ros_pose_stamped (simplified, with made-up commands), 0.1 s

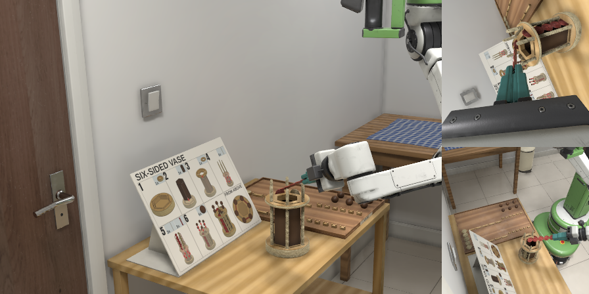R 547 386 250, 69 -54 -47, -37 30 -88, 3. Base. Camera 29 1780 774, 47 -84 -28, -88 -48 -3
pose: {position: {x: 0.5468, y: 0.3855, z: 0.2503}, orientation: {x: -0.374, y: 0.773, z: -0.460, w: 0.226}}
gripper: {position: 0.0026}
base: {forward: 0.0000, left: 0.0000, turn_left: 0.000}

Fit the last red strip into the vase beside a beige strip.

pose: {position: {x: 0.5562, y: 0.3841, z: 0.2735}, orientation: {x: -0.365, y: 0.816, z: -0.402, w: 0.200}}
gripper: {position: 0.0035}
base: {forward: 0.0000, left: 0.0002, turn_left: 0.000}
